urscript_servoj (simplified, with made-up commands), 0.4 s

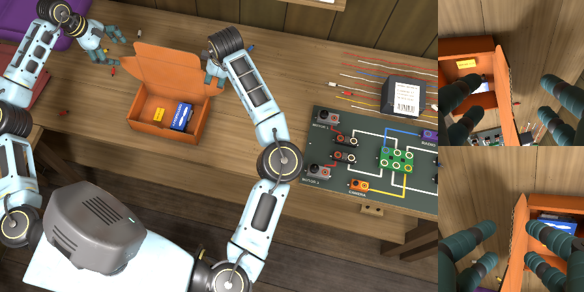R joints 100 16 -81 58 -90 86 44, 630 -59 240, 26 20 -95, -97 4 -25, 27, tips 18 -22 131, 19 22 131, -19 21 131, -19 -22 131. L joints 95 40 -75 54 -79 88 13, 640 265 234, 22 -40 -89, 97 1 24, 56, tips 19 36 131, 19 -36 131, -19 -36 131, -19 36 131. Torso joints 613. Base. Camera 11 -263 1181, 38 14 -91, 25 -97 -4
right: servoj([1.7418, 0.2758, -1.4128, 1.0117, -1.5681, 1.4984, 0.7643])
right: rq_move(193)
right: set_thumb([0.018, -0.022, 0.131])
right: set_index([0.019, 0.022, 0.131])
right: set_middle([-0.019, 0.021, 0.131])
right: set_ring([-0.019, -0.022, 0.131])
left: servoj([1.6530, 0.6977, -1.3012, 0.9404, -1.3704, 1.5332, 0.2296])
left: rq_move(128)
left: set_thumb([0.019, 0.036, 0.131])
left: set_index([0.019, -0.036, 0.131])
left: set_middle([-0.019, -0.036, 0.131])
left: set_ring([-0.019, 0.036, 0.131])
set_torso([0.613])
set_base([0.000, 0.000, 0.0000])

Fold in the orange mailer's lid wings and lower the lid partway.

right: servoj([1.6989, 0.2595, -1.4352, 1.0047, -1.5847, 1.4645, 0.8228])
right: set_middle([-0.019, 0.022, 0.131])
left: servoj([1.6023, 0.7107, -1.3142, 1.0058, -1.3846, 1.4665, 0.3142])
left: rq_move(184)
left: set_thumb([0.019, 0.025, 0.131])
left: set_index([0.019, -0.022, 0.130])
left: set_middle([-0.019, -0.022, 0.130])
left: set_ring([-0.019, 0.022, 0.130])
set_base([0.000, 0.000, -0.0001])
